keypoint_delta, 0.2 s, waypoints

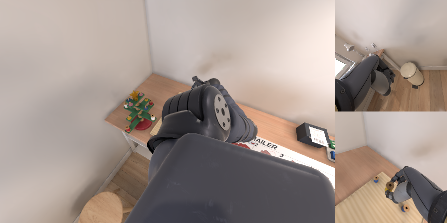R 167 640 666, -42 91 5, 12 0 99, 11, tips 15 30 124, 15 66 125, 7 45 63, -10 43 56, -22 42 51. L -405 667 -369, -25 97 -4, 96 26 10, 0, tips 21 -44 80, 18 -48 125, 6 -43 74, -10 -40 66, -22 -39 60. Base. Head -71 52. Camera 786, 0 79 61, 100 0 0

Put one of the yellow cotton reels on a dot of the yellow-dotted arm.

R447473497504500495496500473t501510497i502490497m500500500r500500500l500500500 L500500500t501499500i499500500m500500501r500500500l500500500 B500500500
